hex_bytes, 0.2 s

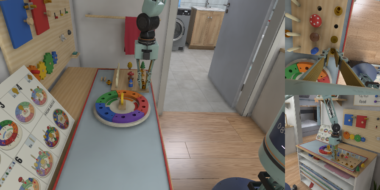R 38 507 945, 0 100 0, 100 0 5, 20. Base. Camera 557, 3 52 85, 100 -6 0

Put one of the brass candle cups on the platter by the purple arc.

800800800800800800F57800800800
